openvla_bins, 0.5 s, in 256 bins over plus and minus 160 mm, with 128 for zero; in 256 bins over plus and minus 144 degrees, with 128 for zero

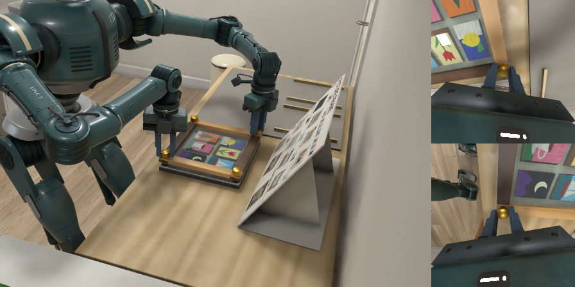R -134 21 1224, -6 87 50, 100 5 3, 24. L 124 -43 1372, -7 86 51, 66 -34 67, 24. Base. Camera 1504, 7 -86 -51

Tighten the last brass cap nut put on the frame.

128 127 127 130 100 111 91 128 128 128 130 100 111 90 128 128 128
